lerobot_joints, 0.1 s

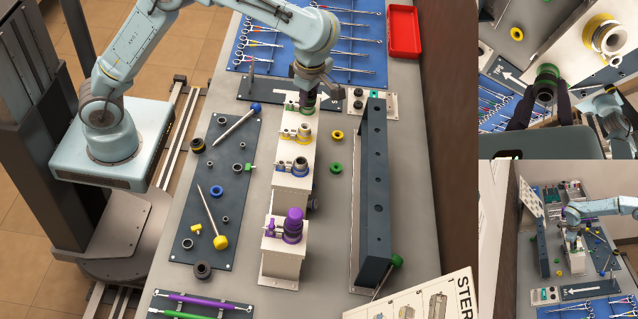R joints -22 31 -39 76 -10 96 163, 601 -15 161, 0 -1 -100, -47 -88 1, 34. Torso joints 413. Base. Camera 606 -826 917, -12 62 -77, 98 19 0
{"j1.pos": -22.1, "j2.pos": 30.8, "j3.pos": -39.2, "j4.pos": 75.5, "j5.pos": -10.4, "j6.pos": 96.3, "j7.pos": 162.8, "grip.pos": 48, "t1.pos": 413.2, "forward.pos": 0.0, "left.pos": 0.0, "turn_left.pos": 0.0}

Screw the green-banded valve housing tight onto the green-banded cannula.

{"j1.pos": -22.2, "j2.pos": 30.9, "j3.pos": -39.3, "j4.pos": 75.7, "j5.pos": -10.2, "j6.pos": 96.1, "j7.pos": 163.3, "grip.pos": 0, "t1.pos": 413.0, "forward.pos": 0.0, "left.pos": -0.1, "turn_left.pos": 0.0}
